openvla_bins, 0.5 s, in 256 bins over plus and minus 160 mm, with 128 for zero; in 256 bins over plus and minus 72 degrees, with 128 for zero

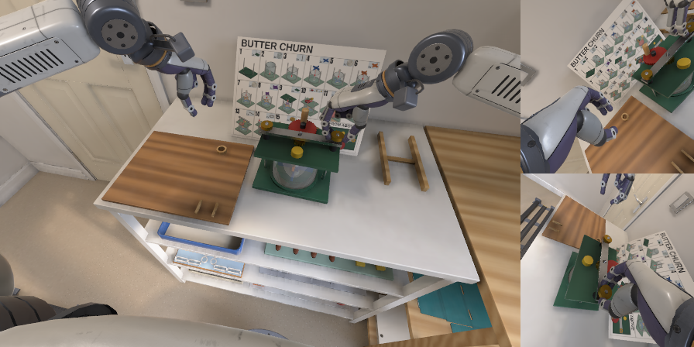R 180 -88 529, 0 64 77, -84 -42 35, 21, tips 14 29 124, 25 66 125, 6 65 125, -9 40 57, -21 40 52. L -135 -153 514, 0 64 77, -51 67 -55, 30, tips 15 -24 124, 24 -69 125, 6 -70 126, -10 -40 66, -21 -39 59. Base. Head 12 51. Camera 532, 0 -64 -77

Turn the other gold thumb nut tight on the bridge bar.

127 128 128 127 180 191 17 128 128 128 128 128 128 128 128 128 127 129 127 128 129 127 128 128 128 128 128 128 82 128 128 128 128 128 128 128 128 128 128 128 128 128 128 128 128 128 128 128 128
